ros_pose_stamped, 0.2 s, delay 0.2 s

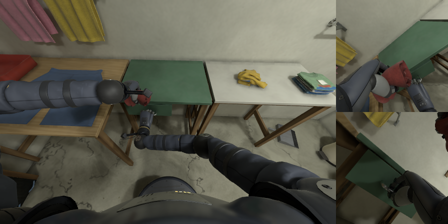R 571 108 710, 70 -9 -71, 70 -6 71, 0, tips 16 42 122, 21 51 123, 2 49 123, -13 53 122, -27 55 109. L 517 118 926, 17 -2 -99, -98 10 -17, 15, tips 16 -27 125, 21 -58 126, 4 -58 125, -12 -51 122, -27 -53 109. Base. Head -3 54. Camera 126 -4 1343, 59 -4 -81, -6 -100 0
right_pose: {position: {x: 0.5714, y: 0.1079, z: 0.7100}, orientation: {x: 0.684, y: 0.621, z: 0.249, w: 0.290}}
right_gripper: {position: 0.0000}
right_thumb: {thumb_x: 0.0158, thumb_y: 0.0421, thumb_z: 0.1219}
right_index: {index_x: 0.0211, index_y: 0.0512, index_z: 0.1229}
right_middle: {middle_x: 0.0020, middle_y: 0.0489, middle_z: 0.1235}
right_ring: {ring_x: -0.0127, ring_y: 0.0531, ring_z: 0.1216}
right_little: {little_x: -0.0270, little_y: 0.0548, little_z: 0.1087}
left_pose: {position: {x: 0.5166, y: 0.1183, z: 0.9262}, orientation: {x: -0.667, y: 0.740, z: -0.065, w: 0.056}}
left_gripper: {position: 0.0155}
left_thumb: {thumb_x: 0.0163, thumb_y: -0.0271, thumb_z: 0.1248}
left_index: {index_x: 0.0214, index_y: -0.0575, index_z: 0.1257}
left_middle: {middle_x: 0.0038, middle_y: -0.0576, middle_z: 0.1254}
left_ring: {ring_x: -0.0124, ring_y: -0.0513, ring_z: 0.1220}
left_little: {little_x: -0.0272, little_y: -0.0529, little_z: 0.1095}
base: {forward: 0.0000, left: 0.0000, turn_left: 0.000}
head: {pan: -0.060, tilt: 0.942}

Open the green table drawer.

right_pose: {position: {x: 0.4990, y: 0.1168, z: 0.7138}, orientation: {x: 0.687, y: 0.618, z: 0.256, w: 0.285}}
right_thumb: {thumb_x: 0.0208, thumb_y: 0.0769, thumb_z: 0.1001}
right_index: {index_x: 0.0195, index_y: 0.0356, index_z: 0.1150}
right_middle: {middle_x: 0.0049, middle_y: 0.0413, middle_z: 0.1183}
right_ring: {ring_x: -0.0115, ring_y: 0.0462, ring_z: 0.1185}
right_little: {little_x: -0.0271, little_y: 0.0511, little_z: 0.1080}
left_pose: {position: {x: 0.5212, y: 0.1170, z: 0.9226}, orientation: {x: -0.668, y: 0.740, z: -0.060, w: 0.052}}
left_gripper: {position: 0.0008}
left_thumb: {thumb_x: 0.0156, thumb_y: -0.0315, thumb_z: 0.1239}
left_index: {index_x: 0.0211, index_y: -0.0556, index_z: 0.1253}
left_middle: {middle_x: 0.0039, middle_y: -0.0576, middle_z: 0.1248}
left_ring: {ring_x: -0.0122, ring_y: -0.0506, ring_z: 0.1217}
left_little: {little_x: -0.0272, little_y: -0.0534, little_z: 0.1095}
base: {forward: -0.0001, left: 0.0000, turn_left: 0.000}
head: {pan: -0.057, tilt: 0.939}
